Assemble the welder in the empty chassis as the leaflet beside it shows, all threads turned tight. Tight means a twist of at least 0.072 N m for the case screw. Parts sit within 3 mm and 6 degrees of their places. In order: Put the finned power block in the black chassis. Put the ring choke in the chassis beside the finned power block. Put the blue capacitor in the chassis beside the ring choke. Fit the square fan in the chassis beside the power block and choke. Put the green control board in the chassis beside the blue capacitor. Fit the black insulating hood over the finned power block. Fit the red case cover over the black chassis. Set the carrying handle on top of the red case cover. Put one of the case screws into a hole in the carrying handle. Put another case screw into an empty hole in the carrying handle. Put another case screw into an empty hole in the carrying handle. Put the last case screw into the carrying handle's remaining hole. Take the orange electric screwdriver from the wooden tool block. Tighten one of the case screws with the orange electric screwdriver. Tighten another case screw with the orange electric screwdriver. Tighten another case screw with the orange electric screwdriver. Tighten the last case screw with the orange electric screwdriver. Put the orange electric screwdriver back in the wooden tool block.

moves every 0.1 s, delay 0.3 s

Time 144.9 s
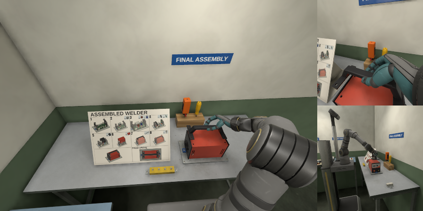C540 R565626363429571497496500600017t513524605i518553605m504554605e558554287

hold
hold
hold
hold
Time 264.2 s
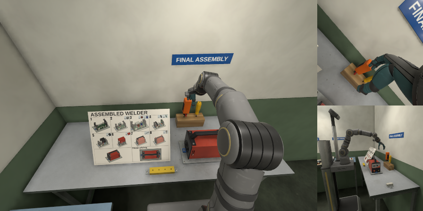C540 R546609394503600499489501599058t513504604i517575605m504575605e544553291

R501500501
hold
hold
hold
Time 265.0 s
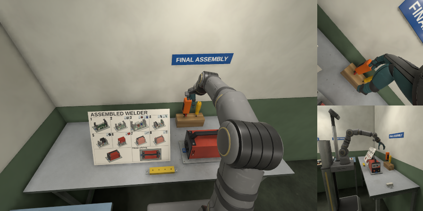C540 R546608394503600499489502599058t513504604i517575605m504575605e544553291

done
